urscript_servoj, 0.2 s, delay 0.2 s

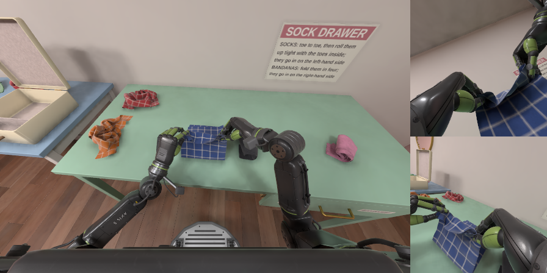R joints 13 13 -10 135 34 -80 24, 431 -66 325, 20 54 -82, 91 20 36, 0, tips 14 41 125, 21 52 126, 2 49 126, -13 47 122, -28 49 109. L joints -2 33 -35 121 -111 -25 132, 446 80 324, 88 -43 -21, -20 7 -98, 0, tips 16 -42 124, 23 -52 126, 2 -48 125, -13 -47 122, -28 -48 109. Torso joints 396. Base. Head 0 50. Camera 98 2 722, 64 0 -77, 0 -100 0
servoj([0.2286, 0.2231, -0.1786, 2.3522, 0.5964, -1.3911, 0.4143]) # right
rq_move(255) # right
set_thumb([0.014, 0.041, 0.125]) # right
set_index([0.021, 0.052, 0.126]) # right
set_middle([0.002, 0.049, 0.126]) # right
set_ring([-0.013, 0.047, 0.122]) # right
set_little([-0.028, 0.049, 0.109]) # right
servoj([-0.0436, 0.5694, -0.6096, 2.1059, -1.9385, -0.4380, 2.3033]) # left
rq_move(255) # left
set_thumb([0.016, -0.042, 0.124]) # left
set_index([0.023, -0.052, 0.126]) # left
set_middle([0.002, -0.048, 0.125]) # left
set_ring([-0.013, -0.047, 0.122]) # left
set_little([-0.028, -0.048, 0.109]) # left
set_torso([0.396])
set_base([0.000, 0.000, 0.0000])
set_head([-0.0001, 0.8742])

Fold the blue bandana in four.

servoj([0.2636, 0.2195, -0.1641, 2.2983, 0.6411, -1.4035, 0.4216]) # right
rq_move(254) # right
set_thumb([0.020, 0.077, 0.106]) # right
set_index([0.019, 0.030, 0.116]) # right
set_middle([0.005, 0.038, 0.120]) # right
servoj([-0.0560, 0.4826, -0.5740, 2.0906, -1.9013, -0.4136, 2.1753]) # left
set_thumb([0.020, -0.076, 0.106]) # left
set_index([0.018, -0.030, 0.115]) # left
set_middle([0.005, -0.040, 0.120]) # left
set_base([0.000, 0.000, -0.0001])
set_head([-0.0013, 0.8737])
